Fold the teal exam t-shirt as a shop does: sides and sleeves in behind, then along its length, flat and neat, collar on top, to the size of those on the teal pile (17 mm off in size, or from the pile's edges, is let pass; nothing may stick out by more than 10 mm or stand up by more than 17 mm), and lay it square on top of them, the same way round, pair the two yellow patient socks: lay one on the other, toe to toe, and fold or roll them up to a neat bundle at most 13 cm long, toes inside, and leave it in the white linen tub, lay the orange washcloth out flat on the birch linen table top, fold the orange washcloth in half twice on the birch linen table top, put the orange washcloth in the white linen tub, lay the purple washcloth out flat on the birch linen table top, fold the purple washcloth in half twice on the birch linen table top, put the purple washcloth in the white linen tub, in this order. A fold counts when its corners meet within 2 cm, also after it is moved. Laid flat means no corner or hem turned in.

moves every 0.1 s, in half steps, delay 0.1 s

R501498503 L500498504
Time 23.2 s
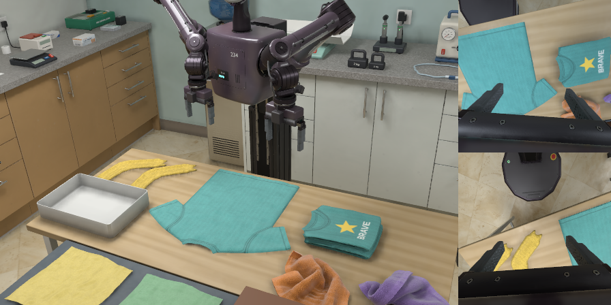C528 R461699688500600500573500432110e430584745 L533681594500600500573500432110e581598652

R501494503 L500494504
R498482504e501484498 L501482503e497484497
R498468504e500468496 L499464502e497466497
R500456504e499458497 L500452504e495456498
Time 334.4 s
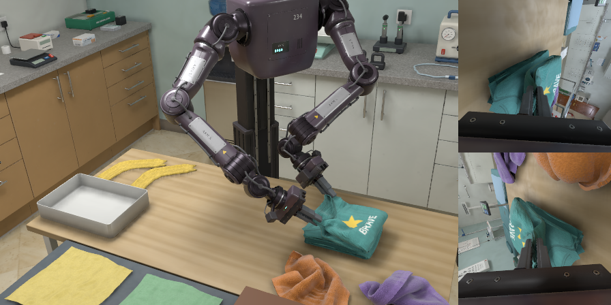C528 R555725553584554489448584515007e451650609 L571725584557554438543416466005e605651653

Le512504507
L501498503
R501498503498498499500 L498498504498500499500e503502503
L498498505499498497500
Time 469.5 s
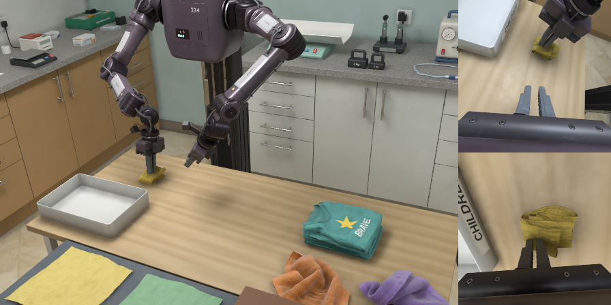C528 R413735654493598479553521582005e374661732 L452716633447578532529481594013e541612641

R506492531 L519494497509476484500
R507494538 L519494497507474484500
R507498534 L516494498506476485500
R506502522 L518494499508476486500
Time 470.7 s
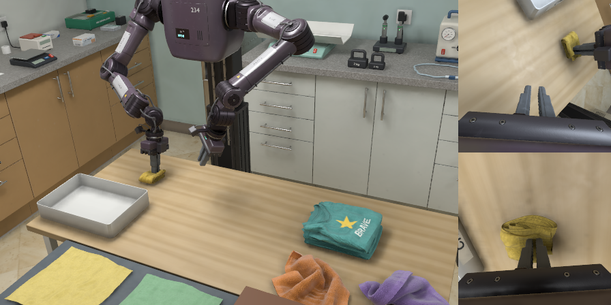C528 R415741663493598479553521582005e373663738 L464713629461590520464465586013e548609644

R499498502501502498500 L518496499504476486500
R499492502501504498500 L516494498503474488500
R499486502501506498500 L516494498503474488500e499492497
R497478501503506499500e503496488 L517494496503476488500
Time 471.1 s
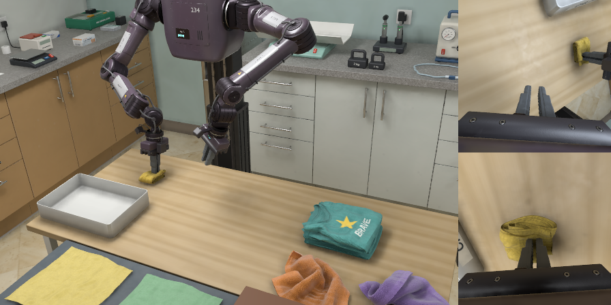C528 R415741663494598480555520581005e373663738 L468712628466593516445467576013e550609645

R497468501503506499500 L516494498503476488500
R496462498501506498500 L518496499504476486500
R496458498501506498500 L518496499504476486500
R496454500503504499500e501490477 L516494498503476488500
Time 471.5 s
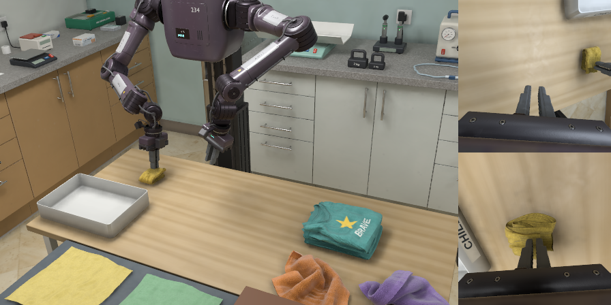C528 R415735663494598482559518579005e374663737 L472712627473595513428471563013e550607645

R496464500e498486475 L512496499503482493500
R497484501500502500500
R501496503500502500500
hold
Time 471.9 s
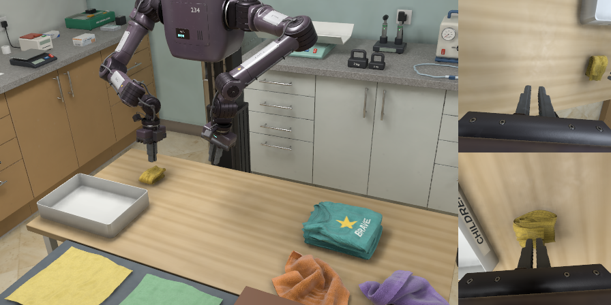C528 R414728662494598483561517577005e373661734 L475711626477596512419474553013e550607645

hold
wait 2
R498500504 L498498504
hold
hold
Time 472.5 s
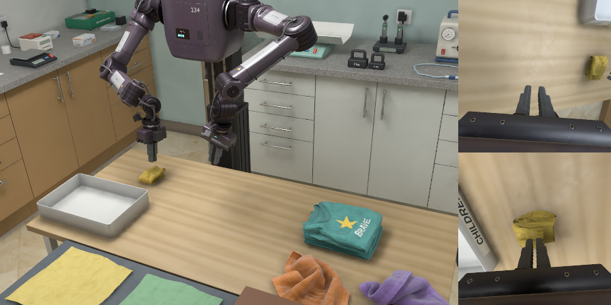C528 R414728663494598483561517577005e373661734 L475711626477596512419474553013e550607645

R498498504500500500540
R499498502501506498540
R499498502499514497540e495492491
R499498502497520497540e490486489
R497496501497522497540e489482486
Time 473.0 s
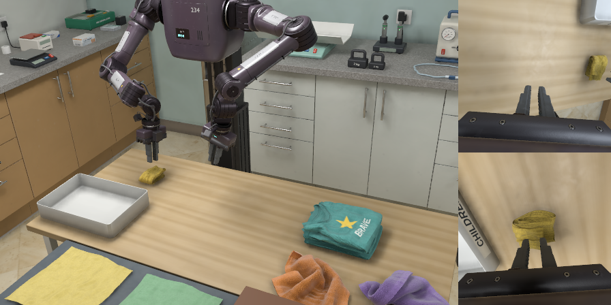C528 R414728663494598483565517574025e373660733 L474711627477596512419474553013e550607645

R497496501500522496540e489482486
R496496500500524496540e490482487
R497498501498526495540e490484487
R498498499498528495500e490484487
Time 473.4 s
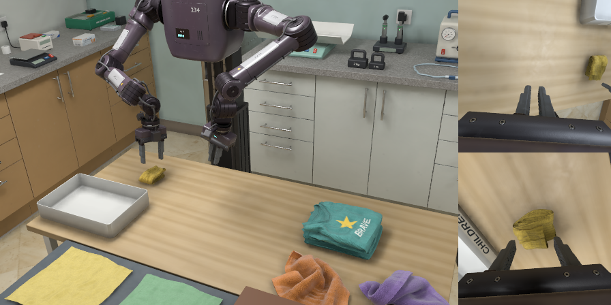C528 R414727662494598483578515561074e370657731 L474711626476596512419474553013e550607645

R500498500499530493500e493484486
R500496500499532493500e492484488
R497498501498532495500e494484489
R498498499498532495500e494484489
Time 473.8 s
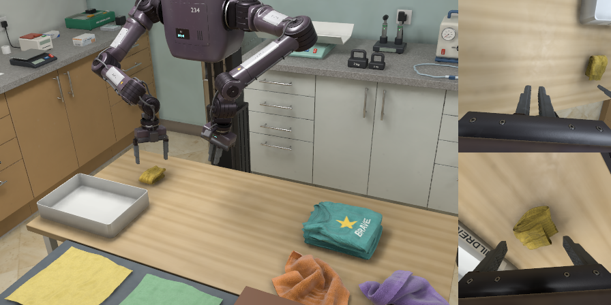C528 R414727662495598484590512542099e368653729 L474711626477596512419474553013e550607645

R497498501499534493500e494486489
R498498499499534493500e494486489
R500500500498534495500e496486489
R500500500497534497500
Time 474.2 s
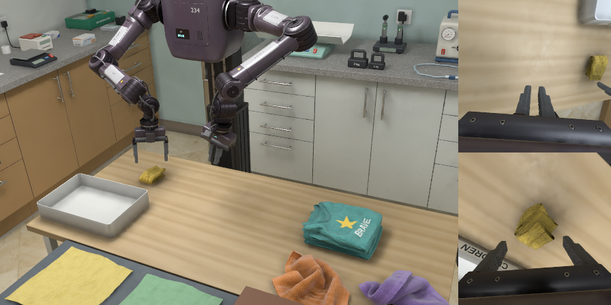C528 R413727661495599484598508517099e367650727 L475711626477596512419474553013e550607645

R500502500497534497500
R498504499495536496500
R497506501495536496500
R497508501497534497500
